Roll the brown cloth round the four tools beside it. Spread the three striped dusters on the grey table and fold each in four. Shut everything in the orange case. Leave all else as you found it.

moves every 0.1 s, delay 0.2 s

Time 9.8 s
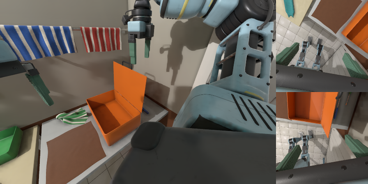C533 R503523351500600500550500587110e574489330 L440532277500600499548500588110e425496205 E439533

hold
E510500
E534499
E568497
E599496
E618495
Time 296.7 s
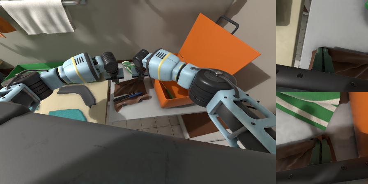C557 R504625358498598519599499514003e556555292 L463625353497598519599500512002e401566301 E509557

R500498501500488498500 L500498501500512502500
R500498501501484497500 L499498501500516503500
R500498501501482497500 L499498501499518504500
R500498501500482496500 L500497501499518504500
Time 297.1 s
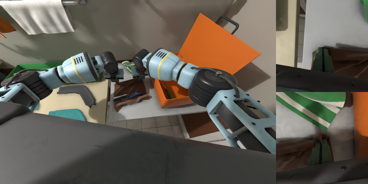C557 R504625358498598520595496530003e556555292 L463625353498598520600503495002e400565301 E509557

R500498501500482496500e498495501 L500497501500518504500e499492503
R500498500500482497500 L499498500500518504500
R500497501500481497500 L499498501499519503500
R500498501500482497500 L500498501499518503500
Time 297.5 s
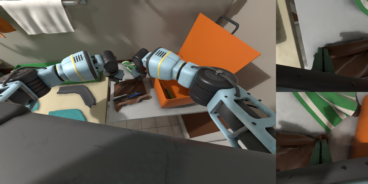C557 R504624359498598520583491555003e556553293 L463623353497598520595509469002e400562302 E509557

R500498501501482496500 L499498501500518504500
R500498501501482496500 L500497500500518504500
R500498501500482496500 L500497501500518504500
R500498501500482497500 L499498501499518504500
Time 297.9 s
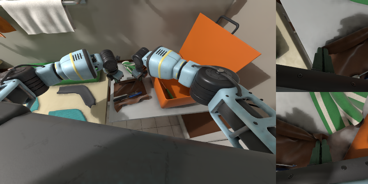C557 R504623359498598520564486575003e556553293 L463623354498598520582513444002e400561302 E509557

R500498501501482497500 L498498501499518504500
R501498501501482496500 L499498501500518504500
R502497501500482496500e499494501 L499498500500518504500e499492501
R502497501500483496500 L498498500499518504500
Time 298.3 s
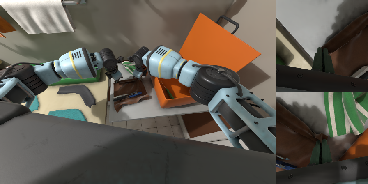C557 R504622359497598520541483590003e556552293 L463622354498598520563517424002e400559303 E509557

R502498502501486497500 L498498501499514503500
R503500501500490497500 L497499501500509503500
R504500501500495498500 L497500500500505502500
hold
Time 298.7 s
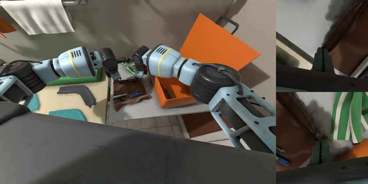C557 R503621359496598519520482596003e556551293 L463621354498598520545518413002e400557303 E509557

hold
hold
R503500502500501499510 L497501501500500501510
R503501503 L497501502500500501511
R500501503 L499501503
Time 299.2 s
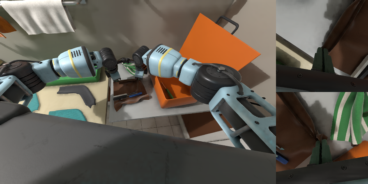C557 R503621359496598519519482597003e556551293 L463621354499598520543518412003e399557303 E509557

R498501503500500500509 L501500504500499500509
R498500504 L501500504
R498499504500500500504 L501499504500500500504
R498495503 L501495503
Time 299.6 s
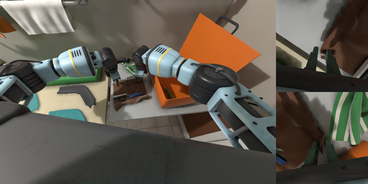C557 R504622361497598519519482596022e553552293 L463621356498598520543519412022e400557304 E509557

R499491502501500500503 L501490502
R500487502 L500487501
R501485501500501500500 L499485500500500500505
R502484498499504500500 L497485497499498500500
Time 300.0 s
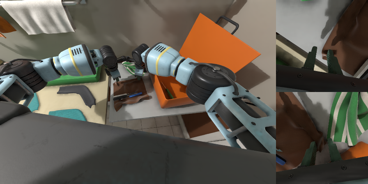C557 R503619362497598520519481596029e553550293 L463619357498598520543519412026e400556304 E509557

R503484495498506500504 L494488492499496500500
R505484492498510501500 L490491487498493499500
R507484490498513502500 L486492483498491498504
R508484489497514502500e517488501 L486492481497491498500
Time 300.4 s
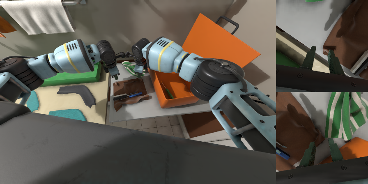C557 R504612361498598519525483595033e556546294 L461613355497598519547518413031e397554303 E509557

R508484488497515502504 L486493480497491498500
R508484488497515501500 L486493481497491498500
R508485488497514502500 L485493481497491499504
R508485489497514502500 L486493481497491499500e484493490
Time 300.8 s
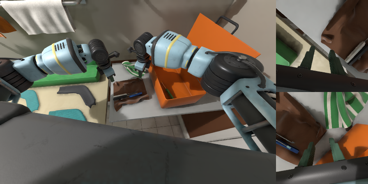C557 R507605356499599515546487588037e563542294 L455610347498599515559513420035e389553299 E509557

R508485489497514502503 L487493481498491498500
R506488491497511501500 L489494485498493498500
R504491494498508501500 L492496490498495499500
R501496497 L496499495
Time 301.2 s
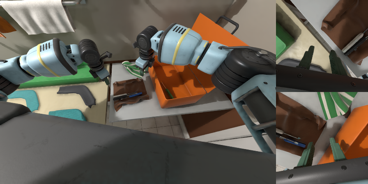C557 R511599351498599511563492577040e569539294 L449606338499599511569509428039e383551294 E509557

R501499499
hold
hold
R499501499500498500500 L501500499500501500500
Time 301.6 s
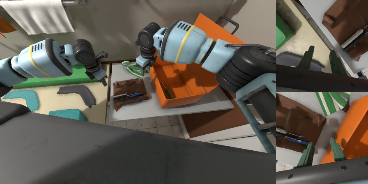C557 R511597350498599510567494574040e570538294 L448606336499600510571508430039e382550293 E509557

R499503497499495499500 L503501498499502500503
R498505494499490499500 L505503496499505500500
R497506491499486499500 L507504495499507501500
R496507490499484499500e502500500 L509504494499508501500
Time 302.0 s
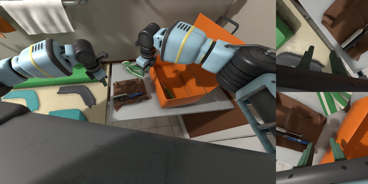C557 R511598349499600509563494577040e570539294 L448606336499600509570507429042e382551293 E509557

R496507490498483499500 L510504494498509500500
R496507489498482499500 L509504494498509500500
R496508489498482499500 L509504494499509500503
R497508489498483499500 L509504493499509500500
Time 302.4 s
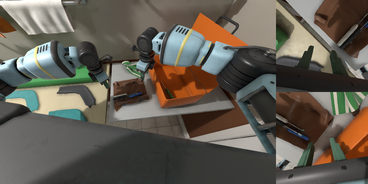C557 R509600344498600507542495590040e571540294 L452608333500600507560506420042e384552295 E509557

R496508489498483499497 L509504493498509500500
R496508489499483499500 L509504494498509501500
R496508489499482499500 L509505494498509501500
R496507490498482499500 L510505494498509500500
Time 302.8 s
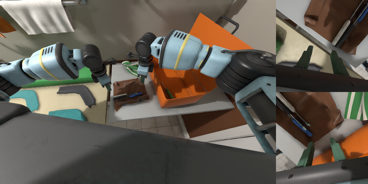C557 R508604340498600504517496598037e571542294 L456609330500600505549504413045e387553297 E509557

R496508489498483499500e499501500 L510504493498509500503
R496508489498483499500 L509504493499509500500
R497507490499483499500 L509505493499509500500
R497509490499484499500 L508506494498508500500
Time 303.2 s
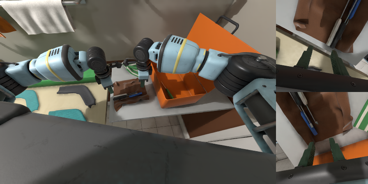C557 R506607335499600502491498600037e571543294 L460611328500600502536502407048e389554298 E509557

R497511491499487500500 L507506495499507501500
R497512494499492500500 L506508496499504500500
R499514496499495500500 L505510496499502500500
R499516497 L503511497500501500500e503502501
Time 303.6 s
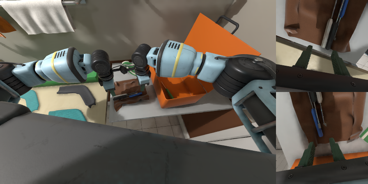C557 R505612331500600500470500595037e571545293 L463614325500600500526501403048e392556299 E509557

R499515498 L502510498
R499511499 L502508499
R500507499 L501506499
R500503500
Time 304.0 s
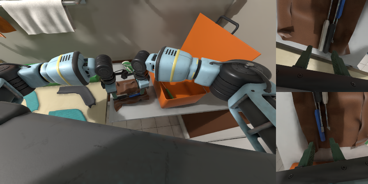C557 R504618330500600499467501594037e570549293 L465618324500600500524500403048e393557300 E509557

hold
R500500500
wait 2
L500503500
L500506499500500500497
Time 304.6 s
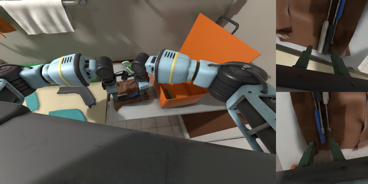C557 R504619329500600499467501594037e570549293 L465619324500600500525500403048e393558300 E509557

L501509499
L501511499
L501512499
L500512499500500500497
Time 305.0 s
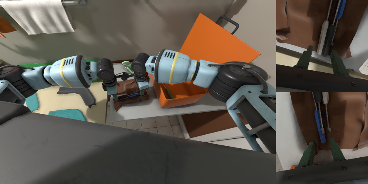C557 R504619329500600499467501594037e570549293 L465623324500600500525500403045e393559299 E509557

L500510499
L500507499
hold
L500501500
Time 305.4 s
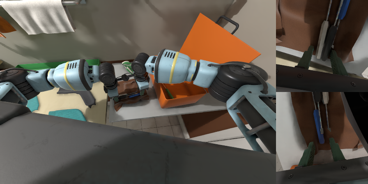C557 R504619329500600499467501594037e570549293 L465627323500600500524500403042e394561299 E509557

hold
hold
L500500500500500500478
hold
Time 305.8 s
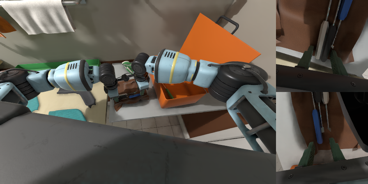C557 R504619329500600499467501594037e570549293 L465627323500600500525500403042e394561299 E509557

hold
hold
hold
hold
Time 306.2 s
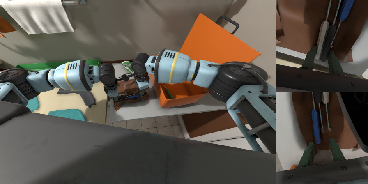C557 R504619329500600499467501594037e570549293 L465627323500600500525500403030e394561299 E509557

hold
hold
hold
hold
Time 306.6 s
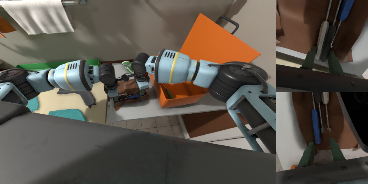C557 R504619329500600499467501594037e570549293 L465627323500600500525500403030e394561299 E509557

hold
hold
hold
hold
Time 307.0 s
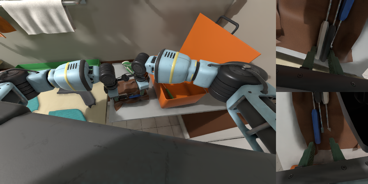C557 R504619329500600499467501594037e570549293 L465627323500600500525500403030e394561299 E509557

hold
hold
hold
hold
hold
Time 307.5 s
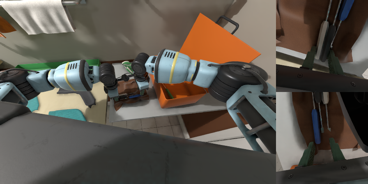C557 R504619329500600499467501594037e570549293 L465627323500600500525500403030e394561299 E509557

hold
hold
hold
hold
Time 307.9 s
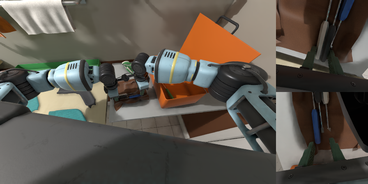C557 R504619329500600499467501594037e570549293 L465627323500600500525500403030e394561299 E509557

hold
hold
hold
hold
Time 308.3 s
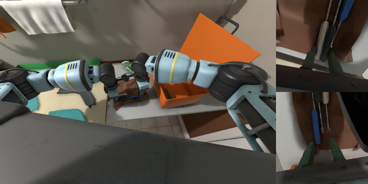C557 R504619329500600499467501594037e570549293 L465627323500600500525500403030e394561299 E509557

hold
hold
hold
hold
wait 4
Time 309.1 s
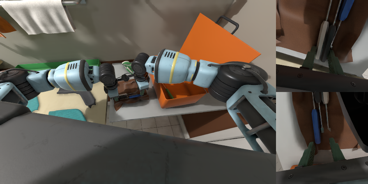C557 R504619329500600499467501594037e570549293 L465627323500600500525500403030e394561299 E509557

hold
hold
hold
hold
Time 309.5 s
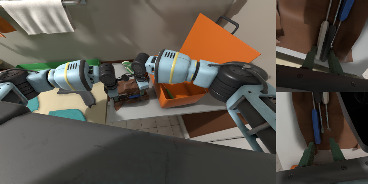C557 R504619329500600499467501594037e570549293 L465627323500600500525500403030e394561299 E509557

hold
hold
hold
hold
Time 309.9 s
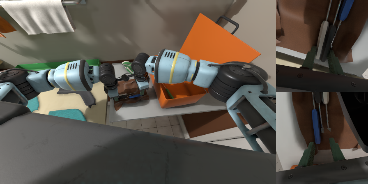C557 R504619329500600499467501594037e570549293 L465627323500600500525500403030e394561299 E509557

hold
hold
hold
hold
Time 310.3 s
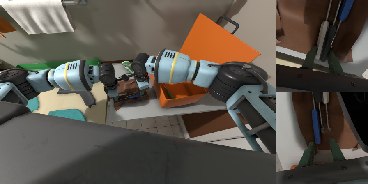C557 R504619329500600499467501594037e570549293 L465627323500600500525500403030e394561299 E509557

hold
hold
hold
hold
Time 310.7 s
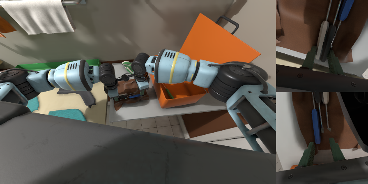C557 R504619329500600499467501594037e570549293 L465627323500600500525500403030e394561299 E509557

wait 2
R500498499500500499497 L500498501
R500496498501500499494 L500496502
R499493497501500500500 L500493503
R499491497 L501492504
R499492497 L502493506500501500500
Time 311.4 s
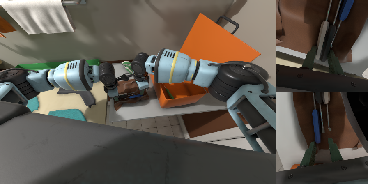C557 R504618329501600500467500594031e570548293 L465626323500600500524500403030e394561299 E509557

R498495498 L503496509
R497496499 L504498513501502500500
R497498499 L505499514
R497499499 L506499515500502500500
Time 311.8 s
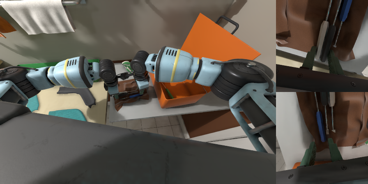C557 R504615328500600500467500594031e570547293 L466624327500600500523500403030e396560300 E509557

R496499499 L505500514500502500500
Re497495501 L505501513500502500500
R498499499 L504503510500502500500
R499499500 L502505507
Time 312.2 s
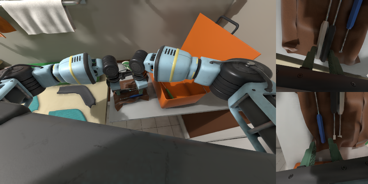C557 R502614327500600500467500594031e569546294 L468624333500600500520500402030e399560303 E509557

L501507504
R499500500 L501507502
L501505501
hold
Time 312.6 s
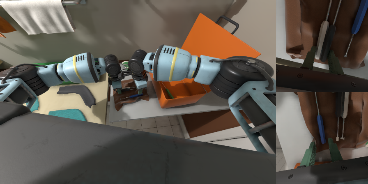C557 R502614327501600500467500594031e569546294 L469626336500600500519500402030e401561303 E509557

hold
hold
hold
hold
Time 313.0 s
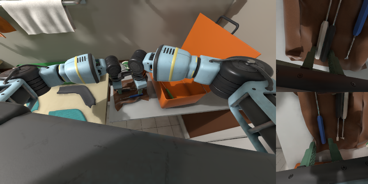C557 R502614327500600500467500594031e569546294 L470627336500600500519500402030e401561303 E509557

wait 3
R500501500500501500500 L500500500500500499506
R499502499500503500497 L500500500500500499510
R497503498500504500500 L500500500500500500506
R496504498501505501500 L500498500e500495501
R496506499501504501500 L499493500
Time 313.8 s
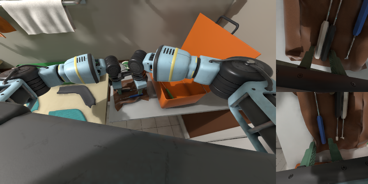C557 R501615327500600500470500595028e568546294 L470627336501600500519500402040e401561303 E509557

R496509499500503500500 L498488500500500500505
R495511498 L497485500
R495511499 L496482500
R495510499 L492484500
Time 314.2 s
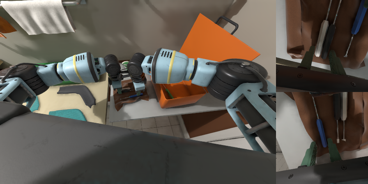C557 R500618327500600500475500597028e567549294 L469624336500600500519500402041e400559303 E509557

R497509499 L488486501
R498508500 L483488503
R499507500 L481489503
R499507500 L479491502
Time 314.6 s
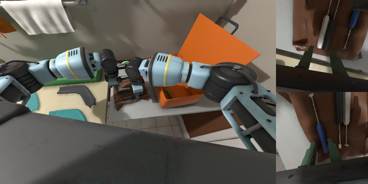C557 R498622326500600500475500597028e565551293 L465617336500600500519500402041e396556302 E509557

R499507499 L479491503
R498506500 L479490503
R498506500 L480490503
R499505500 L484492502
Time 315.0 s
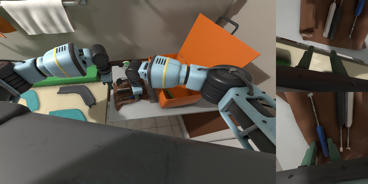C557 R497625326500600500475500597028e564553293 L456613338500600500519500402041e389553298 E509557

R500504500 L489495502
L495498501
hold
hold
